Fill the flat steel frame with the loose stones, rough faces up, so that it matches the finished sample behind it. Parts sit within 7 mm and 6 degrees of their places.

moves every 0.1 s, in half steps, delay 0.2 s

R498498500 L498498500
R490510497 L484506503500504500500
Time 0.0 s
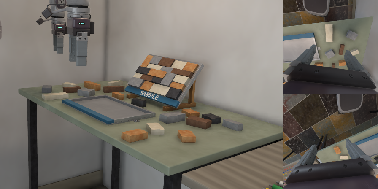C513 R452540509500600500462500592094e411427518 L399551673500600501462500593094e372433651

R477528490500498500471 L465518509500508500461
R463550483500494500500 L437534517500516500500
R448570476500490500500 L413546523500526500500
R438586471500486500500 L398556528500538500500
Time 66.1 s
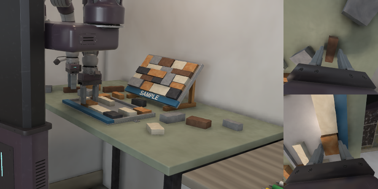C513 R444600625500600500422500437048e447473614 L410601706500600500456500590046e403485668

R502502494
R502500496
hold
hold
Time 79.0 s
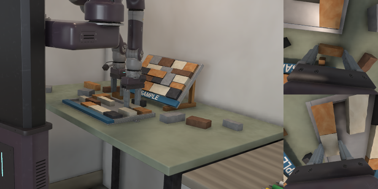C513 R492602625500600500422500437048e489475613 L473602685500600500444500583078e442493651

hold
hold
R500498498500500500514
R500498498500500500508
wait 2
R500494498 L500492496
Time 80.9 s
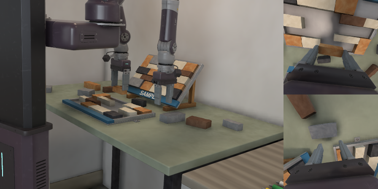C513 R527591598500600501423500437052e521463591 L477585635500600501440499580078e453462623

R596498438 L506512371498498500500
R578496446 L504518393498498500500
R555498458 L500522426
R534498473 L499520456
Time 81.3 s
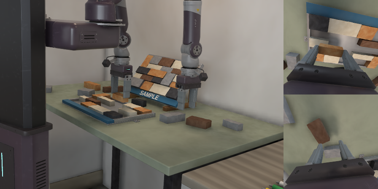C513 R549591583500600501423500437052e535464575 L479586604500600501438499579078e459462602

R517498487 L498512480
R506498496 L500506494
hold
R500498498
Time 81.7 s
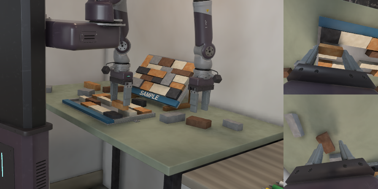C513 R558590576500600500423500437052e539466568 L480591593500600500438500578078e461467594

hold
hold
hold
hold
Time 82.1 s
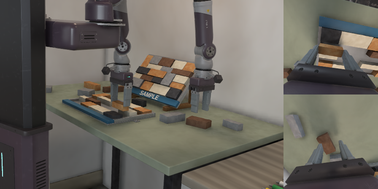C513 R559591576500600500423500437052e539466567 L480591593500600500438500578078e461467593

hold
R496498500 L496498500
R494496500 L494498500
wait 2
R498498500 L498498500
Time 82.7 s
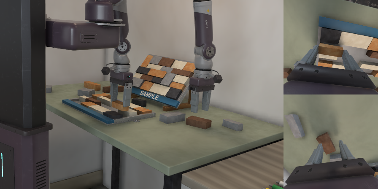C513 R558590576500600500423500437052e539466568 L479591593500600500438500578078e461467594

L498500500
L496504500500498498500
L494506500
L496504498
L498504498
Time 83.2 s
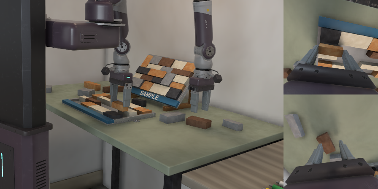C513 R558590576500600500423500437052e539466568 L479592594500600500437500578078e461467594

L498504500
L498502500
L498500500
hold
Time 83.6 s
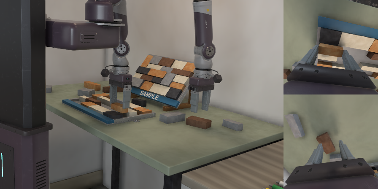C513 R558590576500600500423500437052e539466568 L479594593501600500437501578078e461469594

L498498500
L498500500
L498504500
L498506500
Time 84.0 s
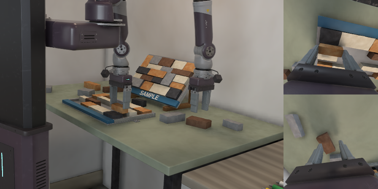C513 R558590576500600500423500437052e539466568 L479594594501600500437501578078e461469594

L498508500
L498508500
L496506500
L498506500
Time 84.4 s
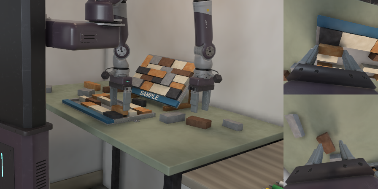C513 R558590576500600500423500437052e539466568 L479596594501600500437501578078e462471594

L498508498
L498506498
L498504498
L500502496
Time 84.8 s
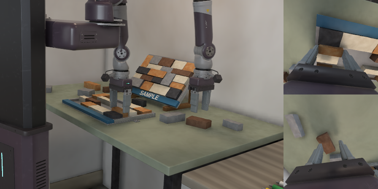C513 R558590576500600500423500437052e539466568 L479598594501600500437501578078e462473594

L500502496
L500502498
hold
hold
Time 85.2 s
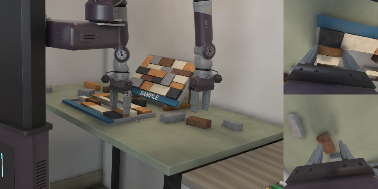C513 R558590576500600500423500437052e539466568 L480599593501600500437501578078e462474593

L496498500500500500514
L496498500500500500508
hold
R490498507500512500500 L494486502
R479500518500528500513 L490464507500500500479
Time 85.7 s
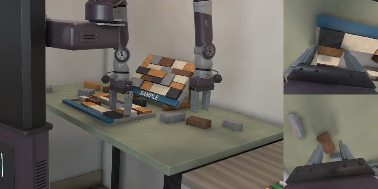C513 R558590576500600500423500437052e539466568 L480599593501600500437501578086e462474593

R470500528500548500500 L470456528500496500500
R463498535500568500500 L442464559500488500500
R461498537500582500500 L422478582500482500500
R461500535500592500500e489502517 L411488595500480500500e481480590
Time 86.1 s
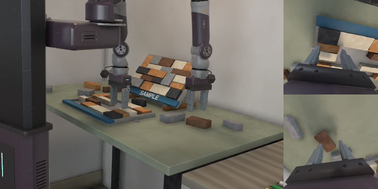C513 R555591580500600500411500455052e537465571 L477593596501600500436501577065e460468596

R463502535500598500500e489502515 L403494600500476502500e476488606
R465504535500596500500e489502513 L403498600500472502500e460496609
R463506535500590500500 L403500600502468502500
R463504535498580500500 L403500598502468502500
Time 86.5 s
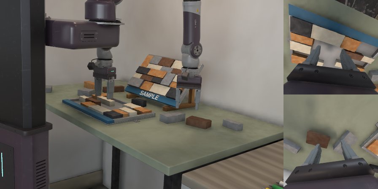C513 R547591588500600500402500522065e533465579 L459590616501600499425501566065e455463616

R466508529500562500500 L401500598502466502500
R474510522500542500500 L401500600502464502500
R483510515500524500500 L403500600502464502500
R492506507502510500500 L405500598502466502500
